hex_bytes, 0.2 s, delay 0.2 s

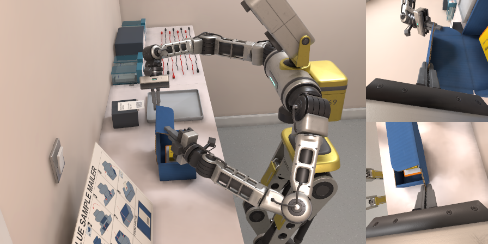R -133 779 1401, 4 87 -50, -100 1 -6, 2. L -82 756 1192, -60 -14 79, -25 97 -1, 2. Base. Camera 1823, -2 52 85, 100 4 0

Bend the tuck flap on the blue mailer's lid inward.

800800800800800800FFF7F48167F785C80488EFFF800800800
